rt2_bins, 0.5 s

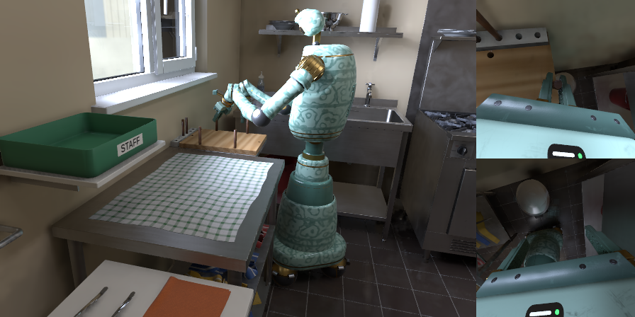R 465 -242 900, 0 0 -100, 0 -100 0, 110. L 560 72 961, 54 -19 -82, -34 -94 0, 13. Base. Camera -38 1885 1413, 23 -91 -34, -97 -26 3

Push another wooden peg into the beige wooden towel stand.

0 128 128 128 128 128 128 0 128 128 116 128 128 128 255 128 128 128
